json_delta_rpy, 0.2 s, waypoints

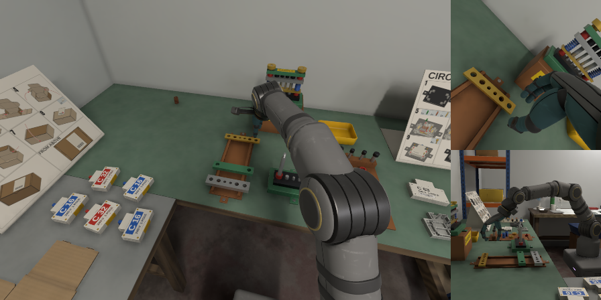R 604 209 894, 0 5 -100, 100 -1 0, 37, tips 13 14 105, 18 64 105, 4 64 105. Base. Camera 20 178 1345, 71 17 -69, 23 -97 0

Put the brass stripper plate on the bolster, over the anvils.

{"arm": {"position": {"x": 27.2, "y": 41.7, "z": -24.6}, "rotation": {"roll": -2.6, "pitch": -0.1, "yaw": 0.0}, "grip": 0.47, "thumb": {"thumb_x": 0.0, "thumb_y": 0.9, "thumb_z": 0.0}, "index": {"index_x": 0.0, "index_y": 0.6, "index_z": -0.3}, "middle": {"middle_x": 0.0, "middle_y": -0.7, "middle_z": 0.0}}, "base": {"forward": -0.1, "left": 0.0, "turn_left": 0.0}}
